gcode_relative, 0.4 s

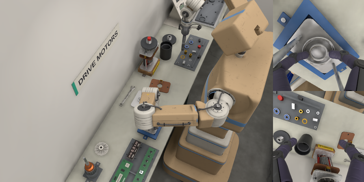R 344 -249 233, 0 0 -100, -27 96 0, 98, tips 0 -59 146, 0 56 147. L 330 235 20, 0 0 -100, 72 -69 0, 41, tips 0 29 131, 0 -28 131. Base. Camera 59 874 1388, 28 -49 -83, -89 -45 -4

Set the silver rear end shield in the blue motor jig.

T1 G91 G1 X6.1 Y-42.6 Z-100.7 A-0.1 B-0.3 C26.2 S72.8
T1 M100 (thumb) 0.0 8.3 -0.1
T1 M100 (index) 0.0 -12.1 -7.2
T2 G91 G1 X-0.1 Y0.3 Z12.2 A0.0 B0.0 C0.0 S49.0
T2 M100 (index) 0.0 1.4 -1.1
